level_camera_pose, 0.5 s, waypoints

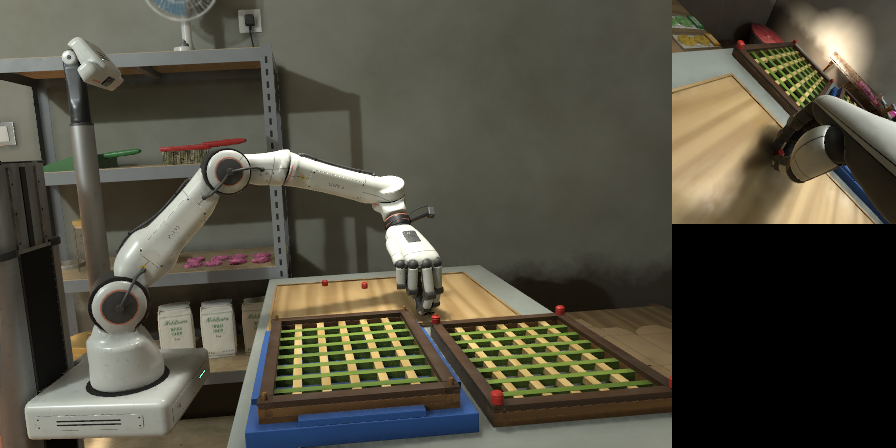R 186 379 1225, 0 100 0, 32 0 -95, 8, tips 22 50 176, 33 81 178, 9 79 178, -14 58 84, -30 58 76. Base. Camera 1171, -1 14 99, 100 6 0
R547595556500600500532500405008t500500500i500500500m500500500r500500500l500500500 B500500500

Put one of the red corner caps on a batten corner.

R546579548501600498537498407000t501508498i499496498m500496498r499503496l500501497
